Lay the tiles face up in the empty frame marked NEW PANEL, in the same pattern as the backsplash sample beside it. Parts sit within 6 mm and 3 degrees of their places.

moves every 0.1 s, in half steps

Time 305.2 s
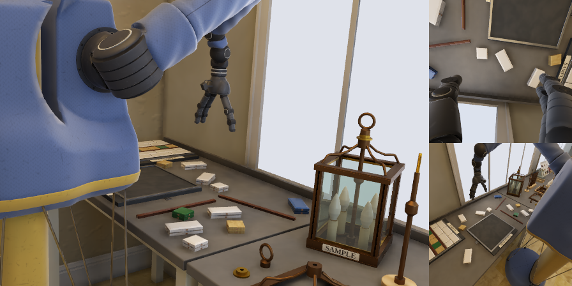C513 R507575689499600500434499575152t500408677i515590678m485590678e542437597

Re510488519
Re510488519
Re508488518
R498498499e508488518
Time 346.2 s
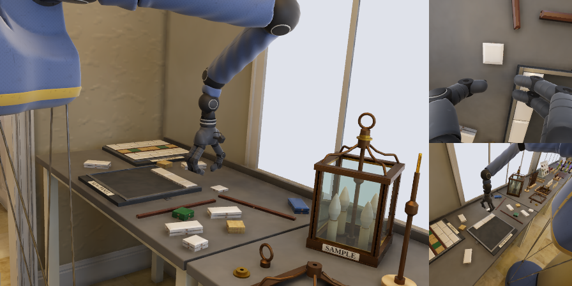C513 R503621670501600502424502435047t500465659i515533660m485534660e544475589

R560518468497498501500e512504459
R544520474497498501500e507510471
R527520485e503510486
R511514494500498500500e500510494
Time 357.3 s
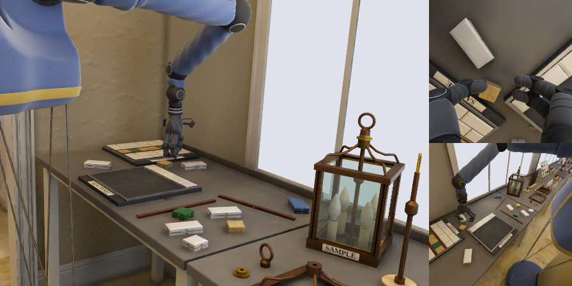C513 R468620723501600503481503402047t500464658i515534660m485534660e514475642

R543496528498464499500e491486512
R545496528498464499500e489486513
R545496528498464499500e485486516
R543498528498464499500e483488517
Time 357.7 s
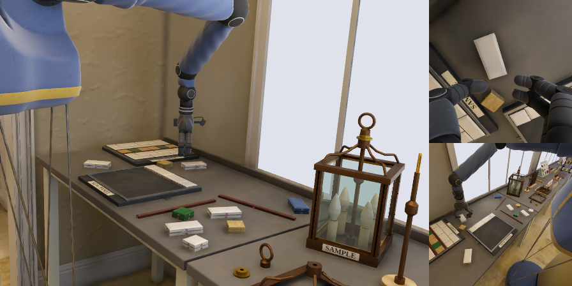C513 R478620730501600502509502400047t500464658i515534660m485534660e511471645

R541506527498464499500
R539508526498464499500
R532516521498464499500
R522520515501470498500e487528512
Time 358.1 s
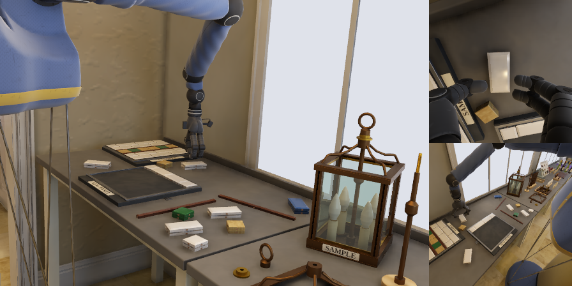C513 R486623735500600500535500407047t500464658i515534660m485534660e507470649

R513518510501480498500e493534502
R507512503500488500500e496528500
R500504500e495516502
R498500499e497514501
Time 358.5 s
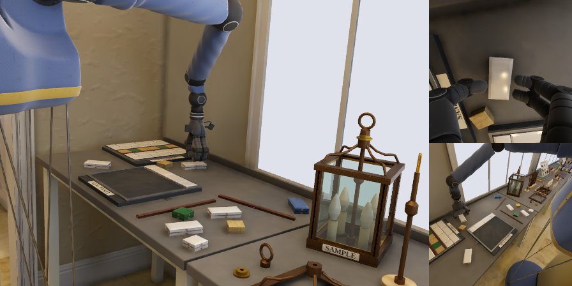C513 R488626736500600500543500410047t500464658i515534660m485534660e507474649

Re497510503
hold
hold
hold
hold
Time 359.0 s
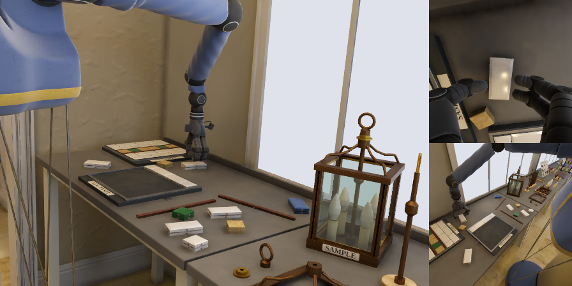C513 R488626736500600500542500409047t500464658i515534660m485534660e507475649

R498506499t500497505i500504505m500504505
R498512499
R498514499
R496510499
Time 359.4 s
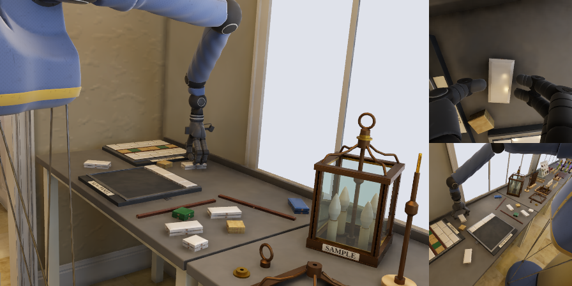C513 R488629736500600500542500409054t500461663i515538665m485538665e506477649

R496508499
hold
R498500499
hold
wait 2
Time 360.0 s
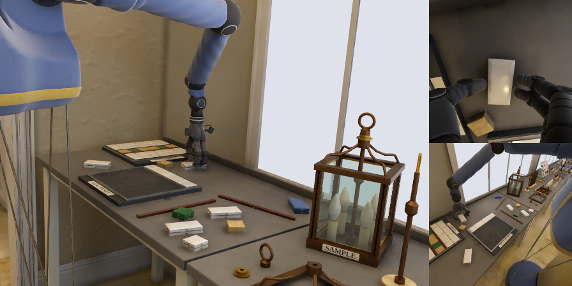C513 R488630736500600500542500409054t500462663i515538665m485538665e506478649

R496502499t500505495i500495495m500495495
R497504497
R499504497i500495496m500495496
R498498499i500496499m500497499
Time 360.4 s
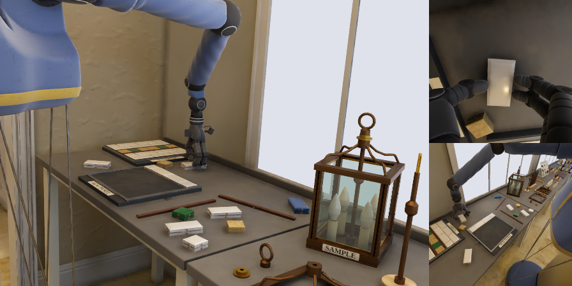C513 R488631736500600500542500409044t500466658i515533660m485533660e506479649

Rt500498502i500495500m500495500
Rt500495504i500495500m500495500
Ri500501500m500495500
Rt500501499i500500499m500500499
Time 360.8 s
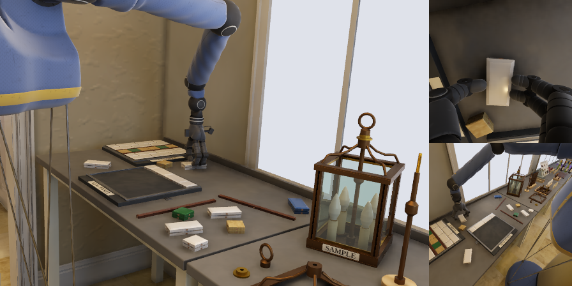C513 R488631736500600500542500409044t500462662i515530660m485528660e506478649

Rt500505497i500498499m500499499
hold
R498496499t500503498m500498499
R498494499m500497499
Rt500503499i500497499
R498494499i500496499m500496499
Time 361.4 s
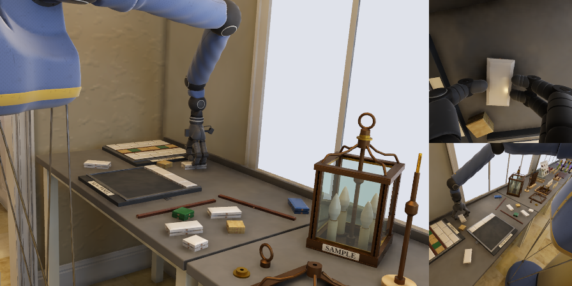C513 R488631736500600500542500409042t500464659i515529660m485529660e506478649

Rt500504499
R498492499t500505498m500496498
R496490499t500506497i500495498m500495498
R496484499500502500500
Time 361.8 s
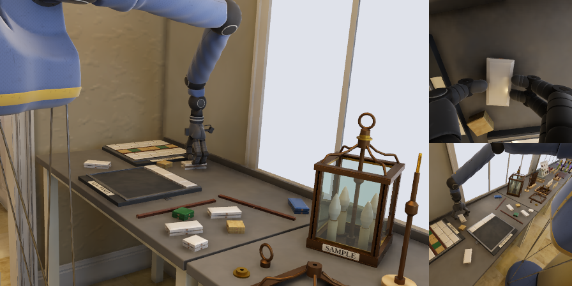C513 R488629736500600500542500409042t500464660i515528660m485528660e506478649

R496476494500508500500t500507497
R496470488502514501500
R492466476504522501500
R489464463504532501500
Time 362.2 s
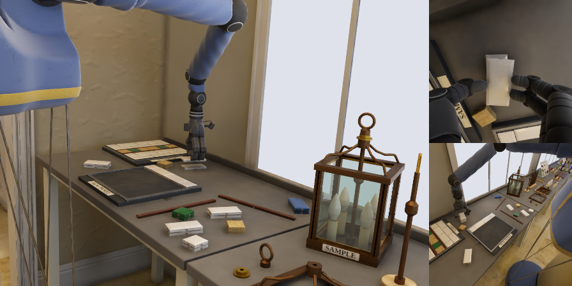C513 R487623732500600502529502404042t500464660i515528660m485528660e511475645

R486470443504536501500
R480478430504536501500i500494497m500494497
R478486418504536501500
R478492414502536501500
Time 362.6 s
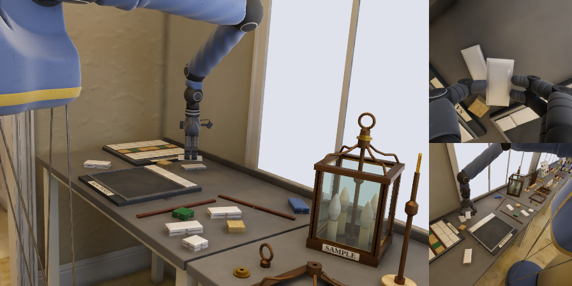C513 R483620716500600506502506400042t500464660i515528659m485528660e522474631

R477496411502536501500e540510443
R477498411504536500500e538508442
R477500410504536500500
R477500410503536499500
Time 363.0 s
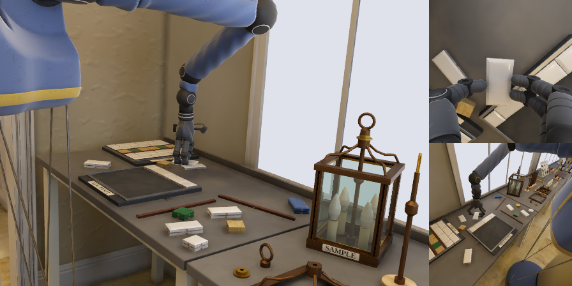C513 R479620697502600509474509404042t500464660i515528659m485528660e531475618

R477498411503536499500
R474498413503536499500
R476498413503536499500e523510453
R477498411503536499500
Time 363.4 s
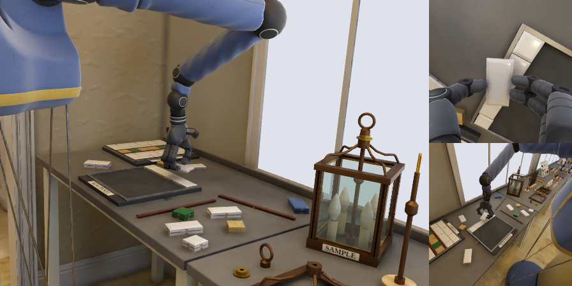C513 R474619678506599511449512415042t500464660i515528659m485528660e537479606

R476502413503536499500
R476508418503536499500
R480512430501536496500
R484516442501534496500e503522486
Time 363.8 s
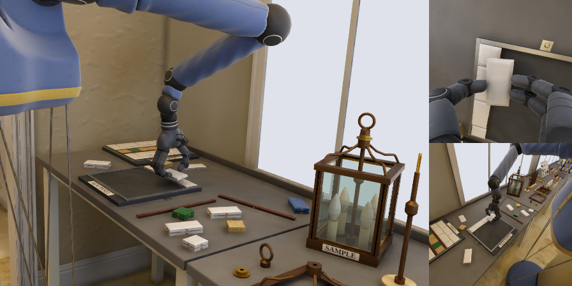C513 R470622661511599511428515432042t500464660i515528659m485528660e540483599

R487518461501526498500e501518492
R492514477501516498500
R495506490
R497500497
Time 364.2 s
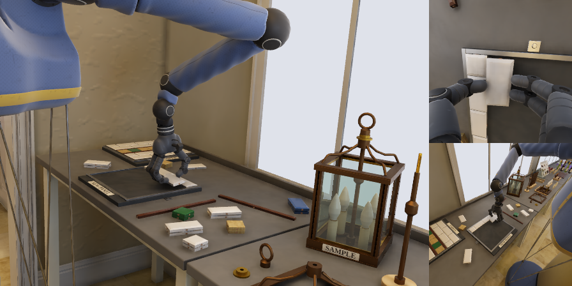C513 R469625657513599511422517440042t500464660i515528659m485528660e539487598

hold
hold
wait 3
R496504499
R496512499
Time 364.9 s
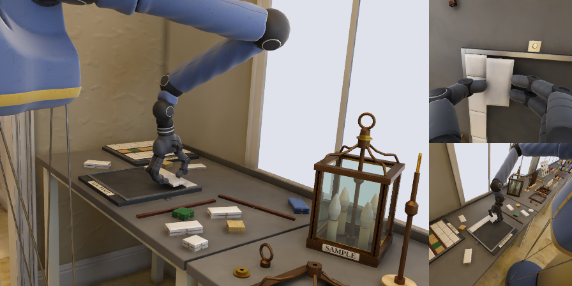C513 R469626657513599510422516440042t500464660i515528659m485528660e539487598

R498514499
R498510499
R498506499
R496504499
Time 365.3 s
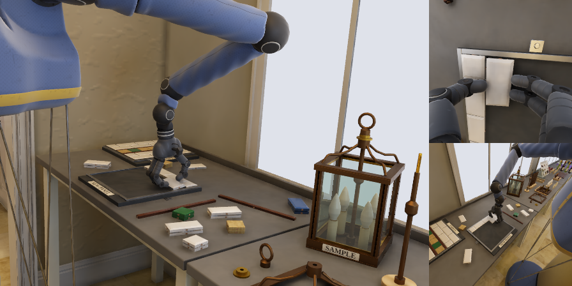C513 R469629657513599510422516440042t500464660i515528659m485528660e539489598

R499500497
R499498497
R499496497
hold
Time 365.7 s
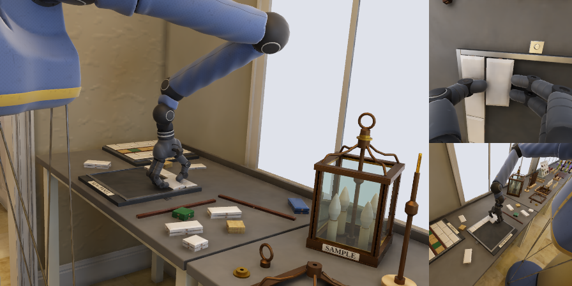C513 R470629656513599511422516440042t500464660i515528659m485528660e539489598

hold
Rt500507498i500493497
R498498499t500505499i500495498m500495499
Rt500502499i500498499m500498499
Rt500499500i500501500m500501500
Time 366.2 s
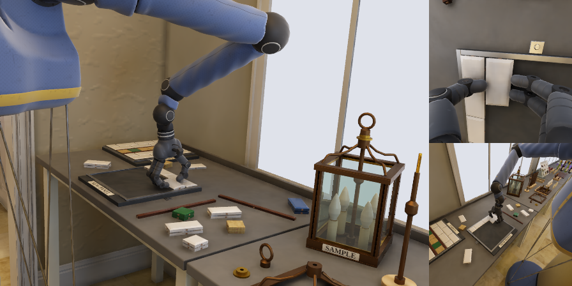C513 R470629656513599511422516440042t500464660i515528659m485528660e539489598

Rt500498502i500502500m500503500
hold
Rt500501499i500505500m500505500
Rt500503497i500505501
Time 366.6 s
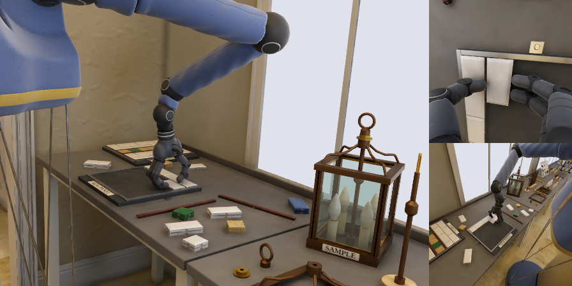C513 R470629656513599511422516440046t500462661i515530659m485531660e539489598

R501498503
R506496507
R508496507
R504496506m500501501
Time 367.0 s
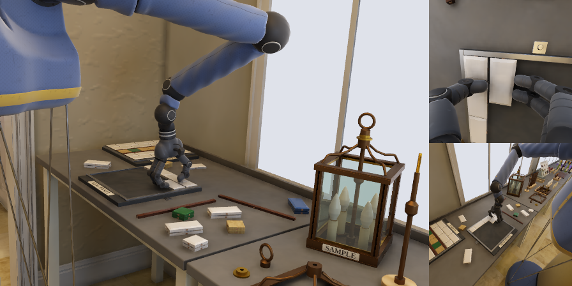C513 R471629657513599511422516440046t500465659i515534660m485533660e539489597

hold
R498496499
R496490499
R497482497
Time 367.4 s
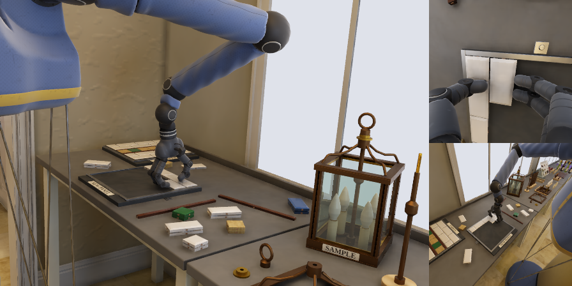C513 R471628658513599511422516440047t500465659i515534660m485534660e539489597

R500476496497494501500
R504474491497488501500
R514474482497478501500
R523476468497468503500
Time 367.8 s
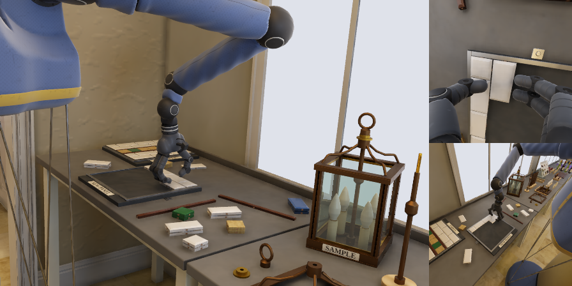C513 R473623655511599510428515433047t500465659i515534660m485534660e542485593

R535480454497464503500e529470419
R544484442497464503500e528472406
R551488436497466503500e528478391
R555492431496466505500e524476385
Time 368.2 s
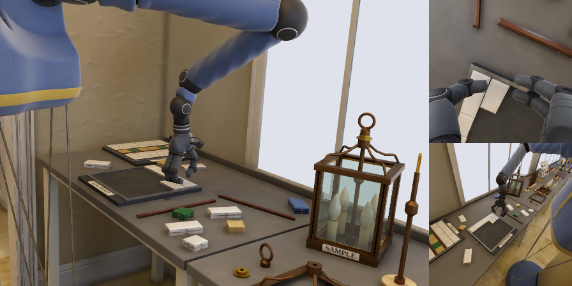C513 R483620644506599510448512415047t500465659i515534660m485534660e548479574

R556494428495464502500
R556496428495464502500
R556498429495464502500e505508377
R556498429496464500500
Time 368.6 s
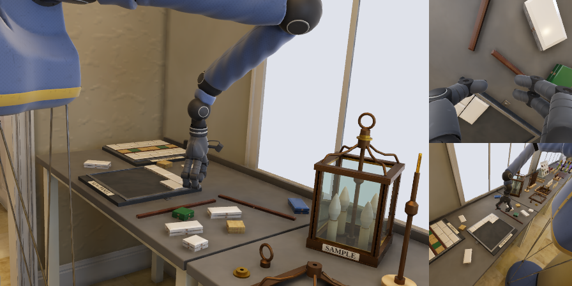C513 R495620628502600507473507404047t500465659i515534660m485534660e550476549

R557498426496464500500
R556498429496464500500
R555502431494464500500
R552508434494466500500
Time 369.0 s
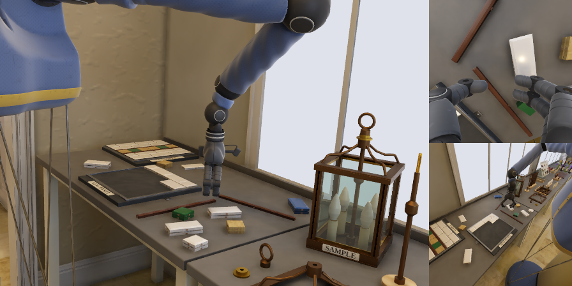C513 R508620612500600504500504400047t500465659i515534660m485534660e549474528

R546514443496466499500e488504437
R535520454496466499500e489516453
R523520468496474499500e493514474
R512516481496484499500
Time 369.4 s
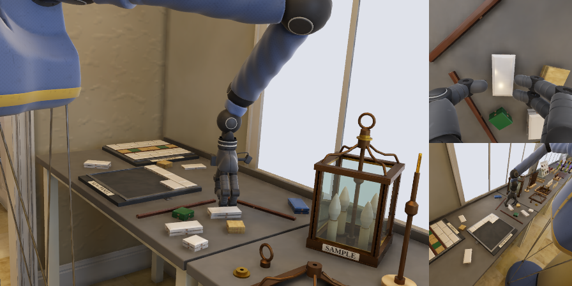C513 R516625602499600501523501403047t500465659i515534660m485534660e547476518

R503508493
R499502497
R498498499
hold
hold
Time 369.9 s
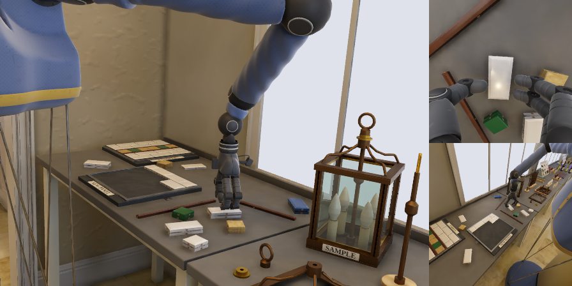C513 R517626600500600500526500403047t500465659i515534660m485534660e547476518

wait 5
R497496501
hold
hold
hold
R498504499t500496504i500504504m500503504e498514493
